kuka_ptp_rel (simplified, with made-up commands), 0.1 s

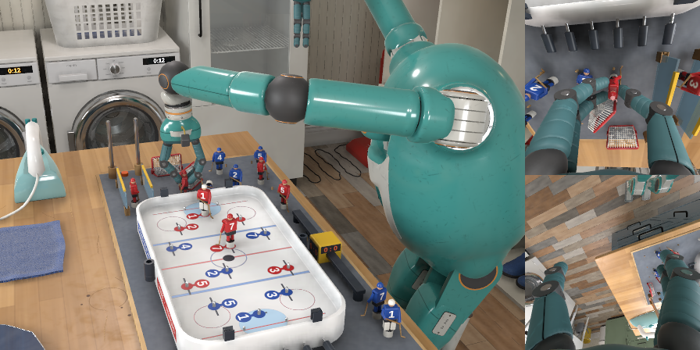R joints -21 123 72 108 -50 107 138, 310 -310 313, 1 0 -100, 0 100 0, 126, tips 0 -75 146, 12 74 147, -12 74 147. L joints 108 27 -87 50 -74 87 55, 590 45 68, -5 0 -100, 98 19 -5, 11, tips 0 15 146, 12 -13 147, -12 -13 147. Torso joints 465. Base. Camera 441 1407 718, -2 -90 -43, -100 2 1

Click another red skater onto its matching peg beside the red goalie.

L: GRIP(0.0)
L: SET_thumb({thumb_x 0.0, thumb_y -1.8, thumb_z -0.6})
L: SET_index({index_x 0.0, index_y 1.1, index_z -0.5})
